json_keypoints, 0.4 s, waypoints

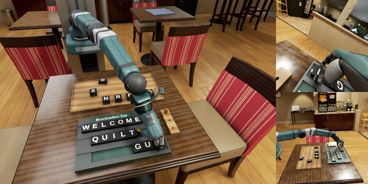R 855 197 795, 3 24 -97, 99 -10 0, 20, tips 15 22 125, 15 70 126, 7 44 66. Camera 1182 -1 1328, -74 25 -62, 32 95 1
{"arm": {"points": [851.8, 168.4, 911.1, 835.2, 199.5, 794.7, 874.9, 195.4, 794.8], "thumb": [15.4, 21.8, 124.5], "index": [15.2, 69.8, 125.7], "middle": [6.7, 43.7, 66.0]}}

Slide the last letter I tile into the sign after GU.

{"arm": {"points": [849.4, 140.1, 910.5, 839.5, 167.2, 793.4, 864.2, 164.7, 793.4], "thumb": [15.3, 28.1, 123.8], "index": [16.2, 62.9, 124.0], "middle": [6.7, 44.4, 64.8]}}
